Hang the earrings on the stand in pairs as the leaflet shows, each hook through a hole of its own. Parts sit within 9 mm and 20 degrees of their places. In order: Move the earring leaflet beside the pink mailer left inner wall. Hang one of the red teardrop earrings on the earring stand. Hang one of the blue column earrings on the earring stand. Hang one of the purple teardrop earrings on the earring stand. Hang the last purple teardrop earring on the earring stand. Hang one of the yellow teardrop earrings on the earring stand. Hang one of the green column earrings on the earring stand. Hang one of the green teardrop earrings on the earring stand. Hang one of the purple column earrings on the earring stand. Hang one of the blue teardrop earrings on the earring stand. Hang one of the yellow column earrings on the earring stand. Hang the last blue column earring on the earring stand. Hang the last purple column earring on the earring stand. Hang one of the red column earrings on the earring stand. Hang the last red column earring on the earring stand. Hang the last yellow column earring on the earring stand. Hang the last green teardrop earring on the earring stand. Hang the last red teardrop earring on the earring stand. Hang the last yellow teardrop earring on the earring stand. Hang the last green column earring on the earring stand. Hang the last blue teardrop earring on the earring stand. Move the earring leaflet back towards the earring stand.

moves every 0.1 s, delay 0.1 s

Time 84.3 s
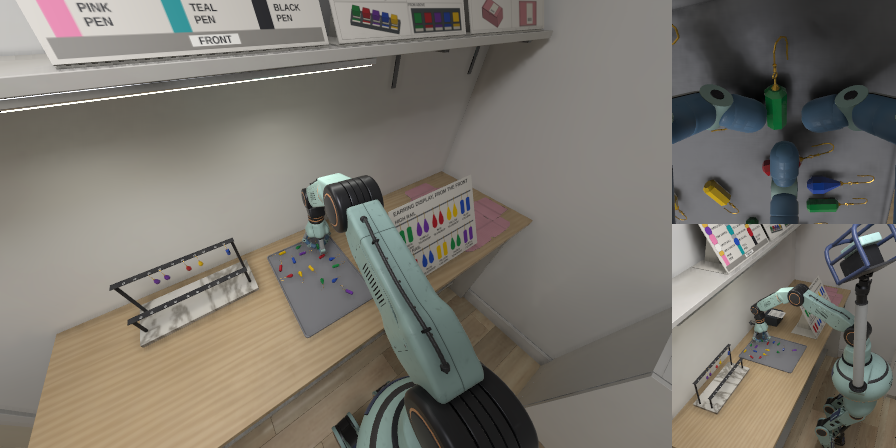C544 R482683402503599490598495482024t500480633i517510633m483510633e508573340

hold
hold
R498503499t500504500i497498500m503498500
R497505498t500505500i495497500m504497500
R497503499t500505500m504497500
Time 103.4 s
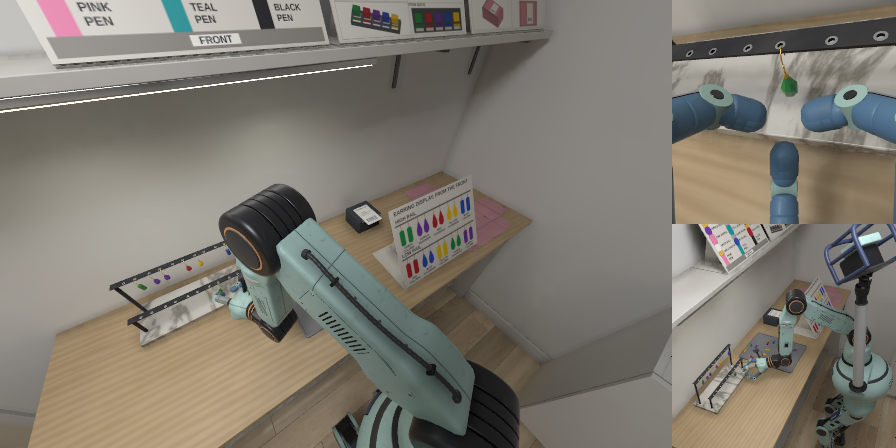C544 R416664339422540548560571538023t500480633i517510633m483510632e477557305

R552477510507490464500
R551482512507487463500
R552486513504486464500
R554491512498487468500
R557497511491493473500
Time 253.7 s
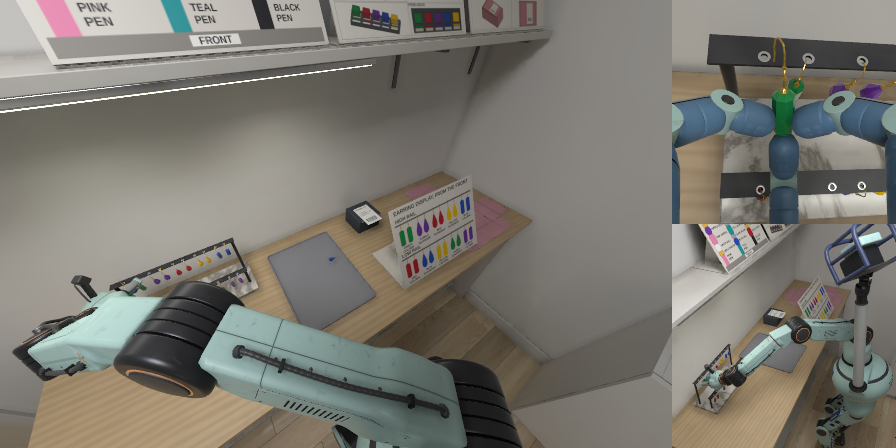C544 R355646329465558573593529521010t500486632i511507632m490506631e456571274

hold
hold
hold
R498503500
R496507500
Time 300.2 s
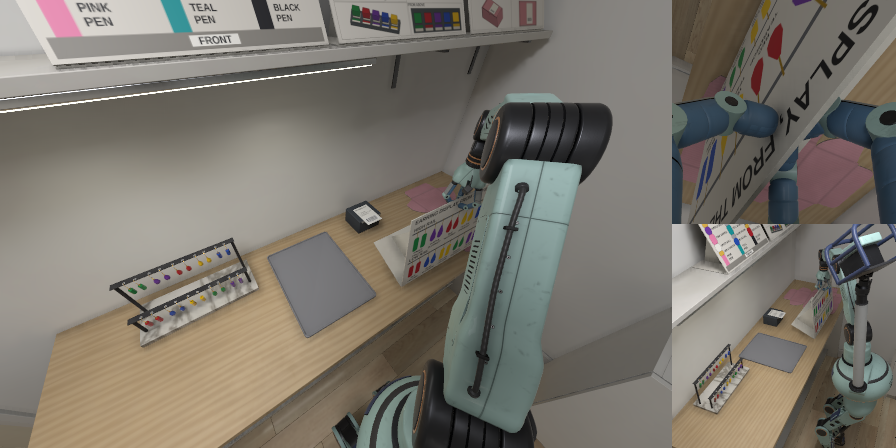C544 R600618393500600500450500586000t500487633i506503632m495502633e562532317

Rt500511493i486493489m514492488
R501498498t500511492i486492488m515492487
R504494493
R504488488
R493483484
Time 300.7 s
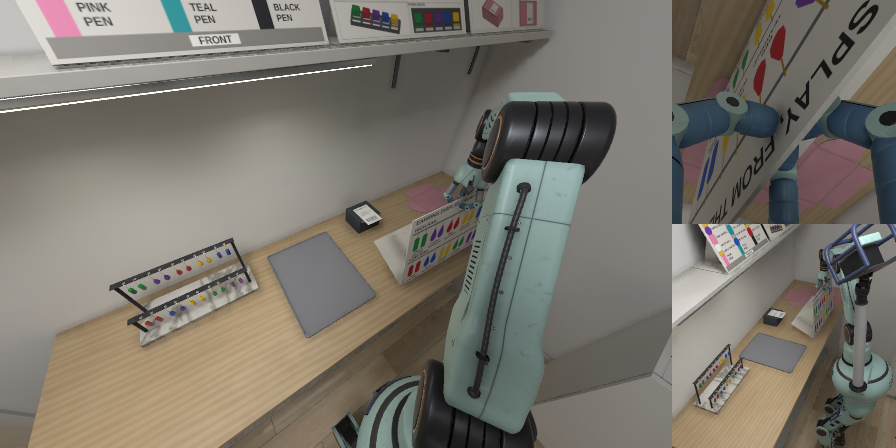C544 R601616391500600500450500586000t500488633i506503632m495503633e562530315

R478481482
R466485479
R460490475
R457494473
R455496472
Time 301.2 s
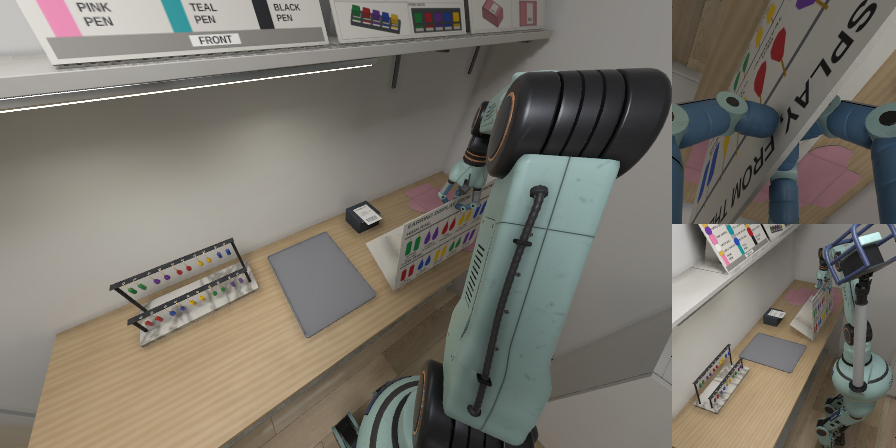C544 R585609380501600501450500586000t500488633i506503632m495503633e551519301

R454497471
R453497471
R453497471
R453498471499499501500
R452498471
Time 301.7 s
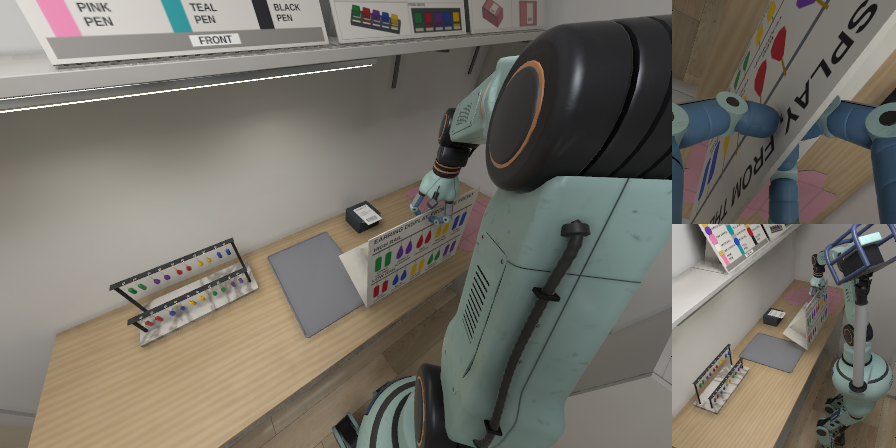C544 R560608364501600501449500586000t500488633i506503632m495503633e540512283

R452499471
R453499471
R453499471
R452499471
R452499471
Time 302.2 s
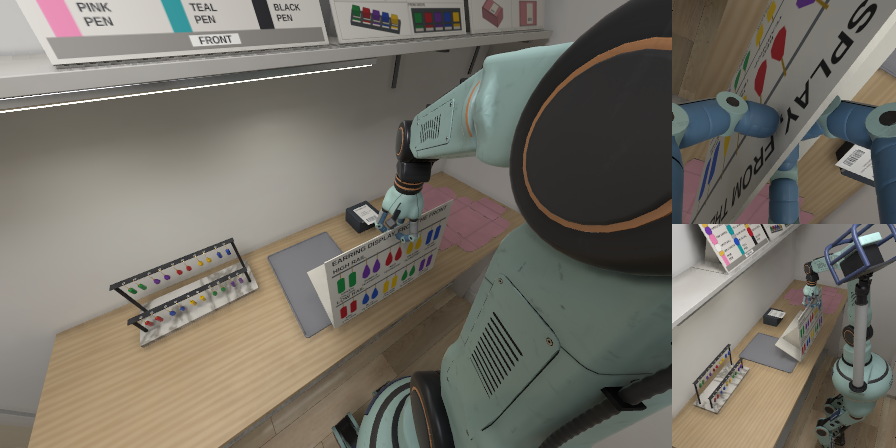C544 R536608350501600500449500586000t500488633i506503632m495503633e537509270

R452498471
R452498471
R453499472
R452499472
R451499471500500500500
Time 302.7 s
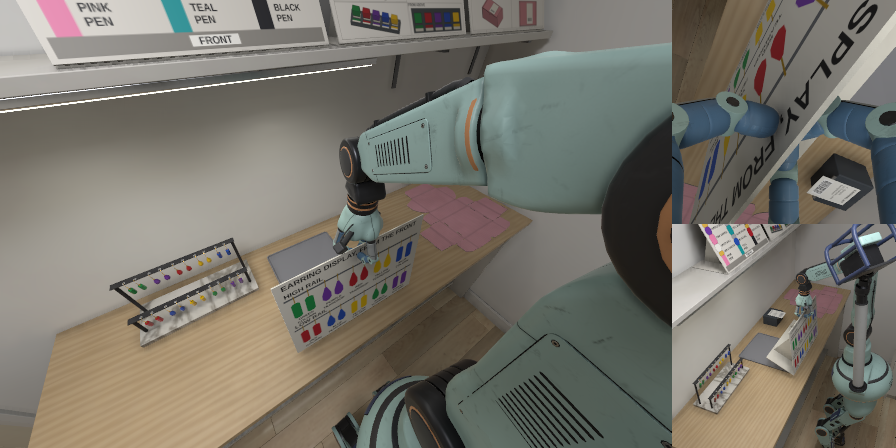C544 R507608332500600500449500586000t500488633i506503632m495503633e541508260

R451499471
R451499471
R452499472
R452499472
R450499471
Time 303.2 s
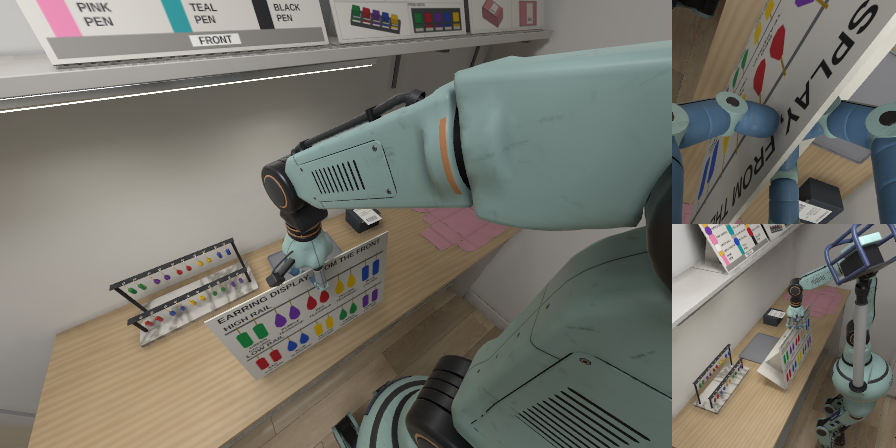C544 R483608317501600501449500586000t500488633i506503632m495503633e542509264

R451500472
R451500472
R451499472
R450499471
R450500471
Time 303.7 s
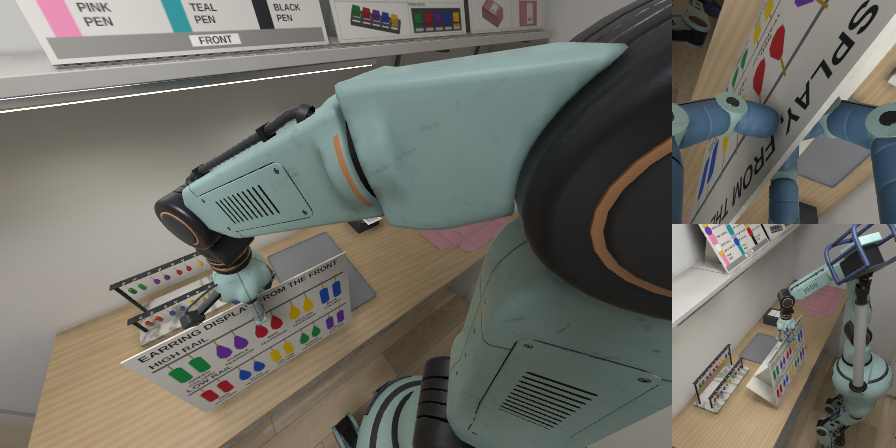C544 R457608301501600501449500586000t500488633i506503632m495503633e531510271

R451501471
R452501472
R452501472
R453502473500499501500
R454503473
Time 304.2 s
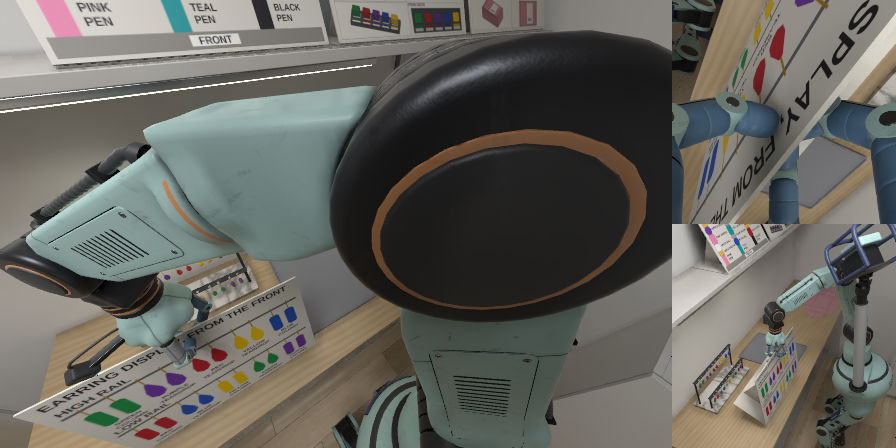C544 R431608285501600500449500586000t500488633i506503632m495503633e511515272

R455505474
R458507476
R466513480
R474518487
R482518500
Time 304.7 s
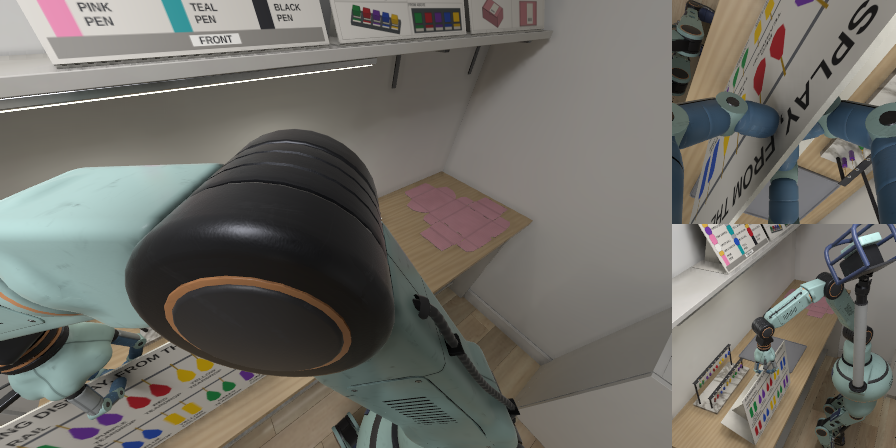C544 R408613272501600500448500586000t500488633i506503632m495503633e492525269

R488514511
R490509517
R489506518
R489507518
R490508517
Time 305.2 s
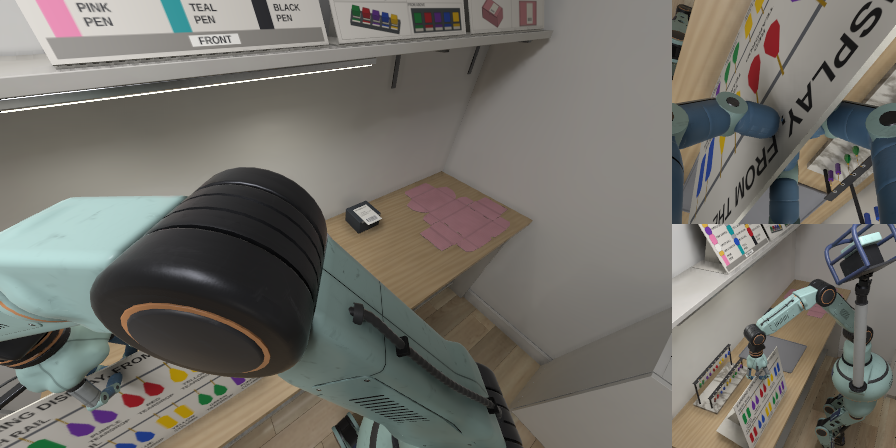C544 R400619277500600500448500586000t500488632i506503632m495503633e484531271

R490509517
R490510517
R490511517
R490511516
R491510514
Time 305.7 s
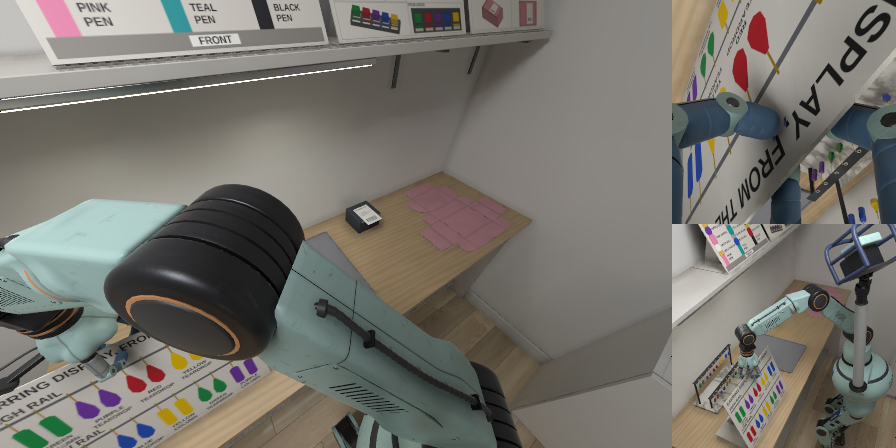C544 R394623287500600500448500586001t500488631i506505633m495505633e477538276

R493508512
R496506507
Rt500510495i486490488m514489487
Rt500507496i490492491m511491490
Rt500504498i493494494m507493493
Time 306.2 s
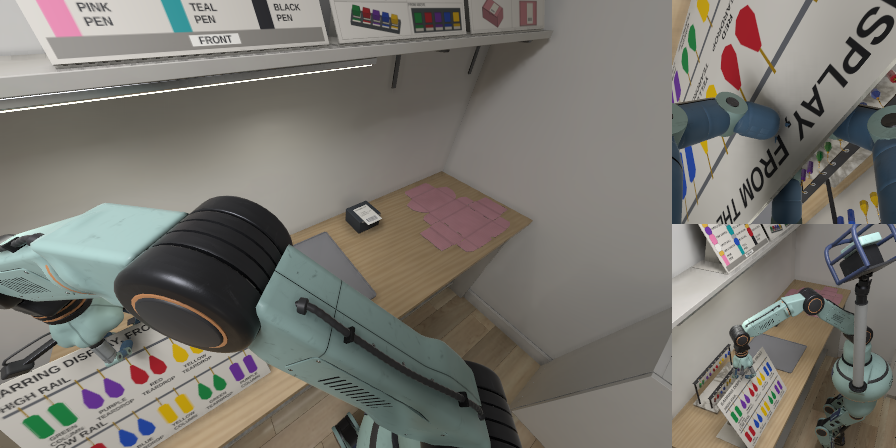C544 R391626292500600500448500586002t500488632i506506634m495505634e475541277

Rt500503499i495495496m505494495
Rt500497504i503500502m497499501
R500502500t500481513i519509510m480509510
Rt500470514i531516512m468516511
R500501500500500500500t500472510i529516510m467518510
R500499501m473515504
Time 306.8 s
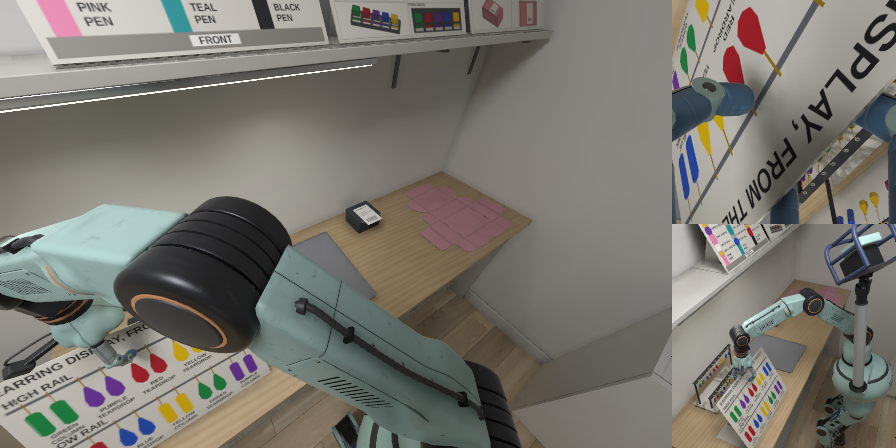C544 R391626292500600500448500586047t500466645i526516644m474516644e475541277

R499497502t500493501m487507501
R498494503m498501500
R497491504m504498500
R497488505i501500500
R497485506m503498500
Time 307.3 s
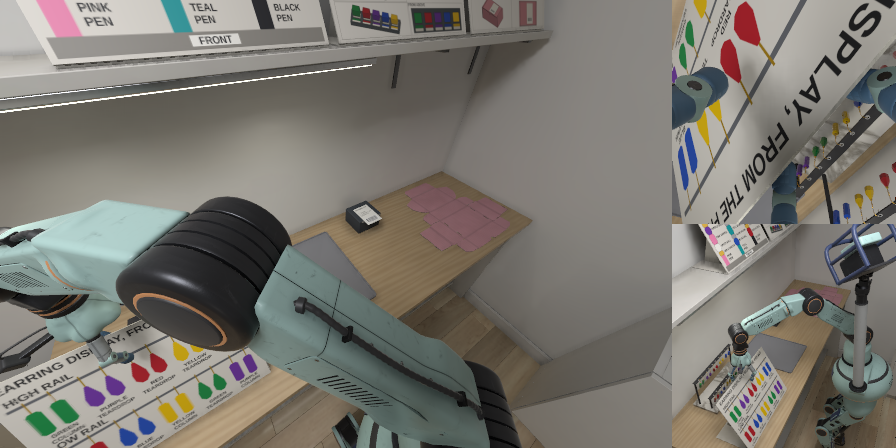C544 R390623294500600500448500586076t500455647i539523647m459524647e474542278

R497479505
R499474503
R504470501
R510467499
R520468497
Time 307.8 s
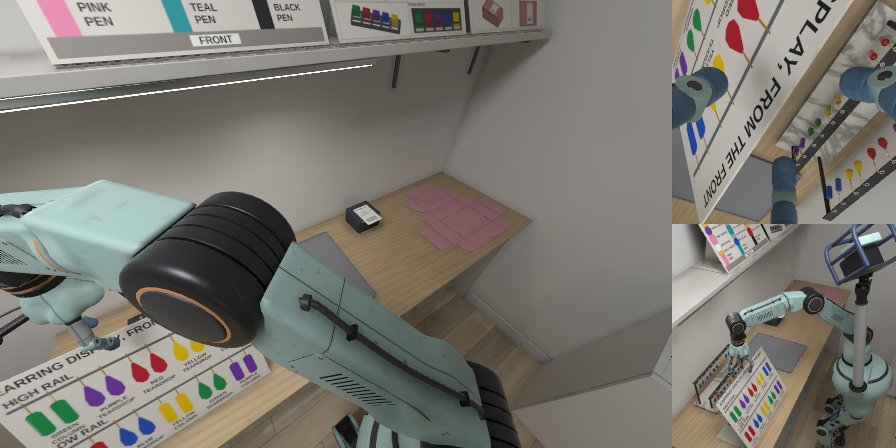C544 R391610295500600500448500586075t500455647i539523647m461523647e476540278

R529472496
R536478497
R539484499
R537489499
R533493500
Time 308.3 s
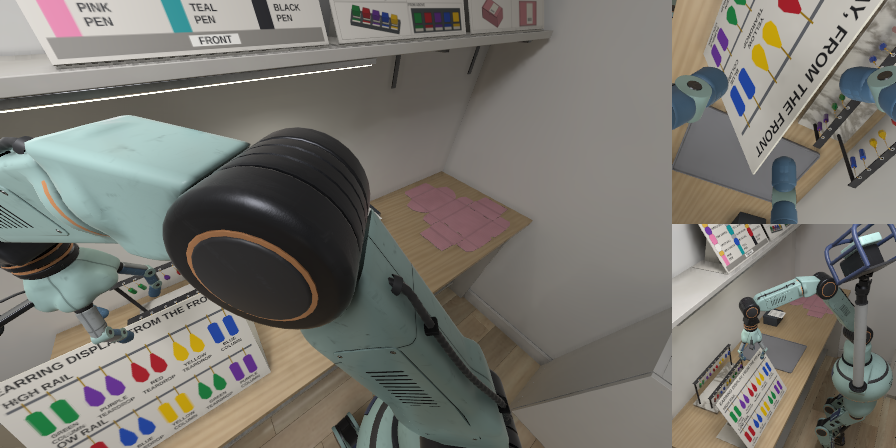C544 R410596294499600500448499585075t500455647i539523647m461523647e495523276

R524497500
R516499500
R508500500
hold
hold
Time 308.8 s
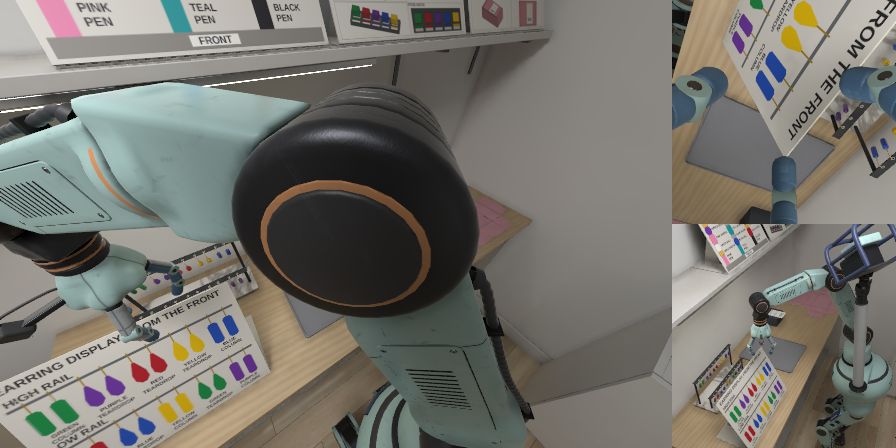C544 R418596294500600500448500586075t500455647i539523647m461523647e502519275

hold
hold
hold
hold
hold
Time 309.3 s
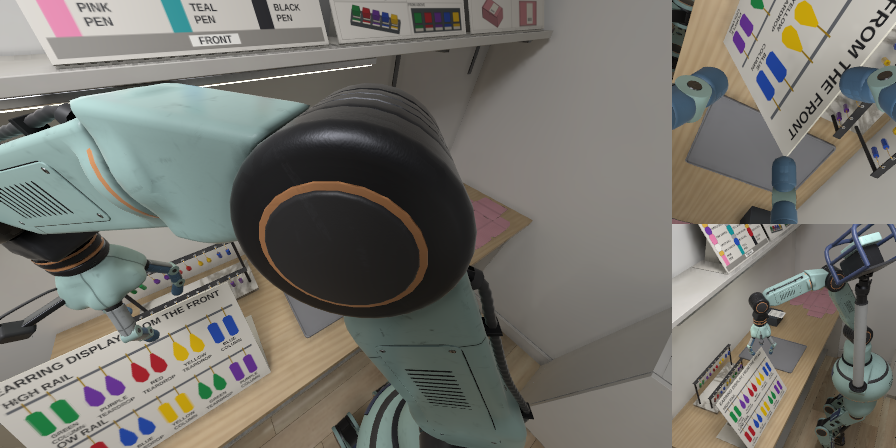C544 R418596294500600500448500586075t500455647i539523647m461523647e502520275

hold
hold
hold
hold
hold
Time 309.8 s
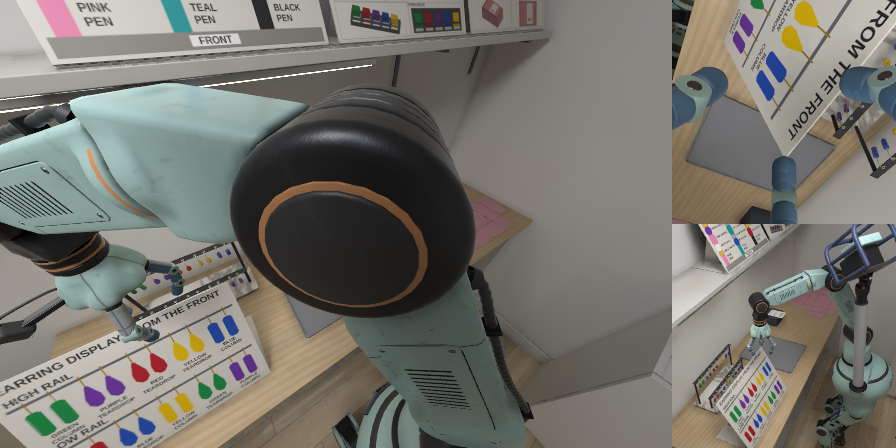C544 R418596294500600500448500586075t500455647i539523647m461523647e502520275

done
